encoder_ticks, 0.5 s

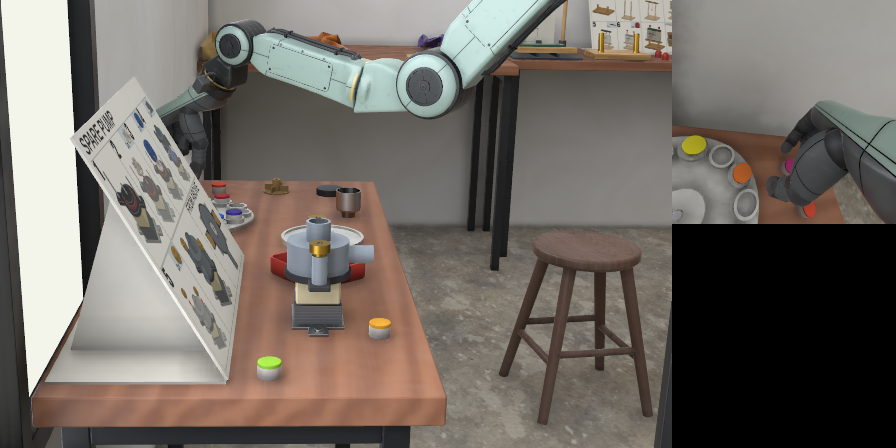R joints 21 34 68 -3 -66 4, 761 -247 54, 0 0 -100, 91 -42 0, 25, tips 20 26 148, 20 87 150, 8 53 87, -13 49 79. Torso joints 647. Base. Camera 331 1424 466, 9 -96 -28, -100 -10 2
2285,2437,2827,2019,1298,2093,25,20,26,148,20,87,150,8,53,87,-13,49,79,647,0,0,2048

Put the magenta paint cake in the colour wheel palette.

2340,2493,2702,2122,1362,1923,25,20,25,148,20,87,150,8,53,89,-13,49,79,647,0,0,2048
